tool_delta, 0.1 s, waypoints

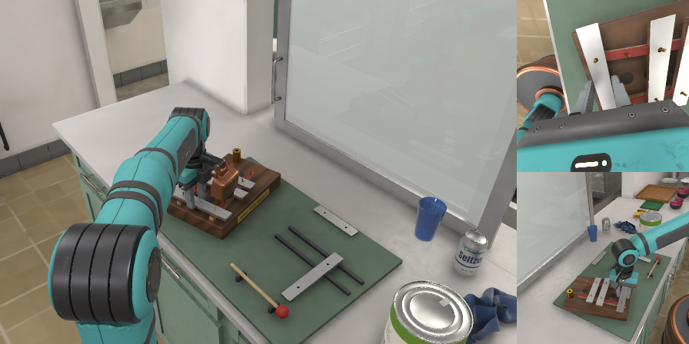R -153 780 946, 0 100 2, 56 -1 83, 32. Camera 865, 1 59 81, 100 -1 0

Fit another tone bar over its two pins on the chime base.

R500500500501500499503
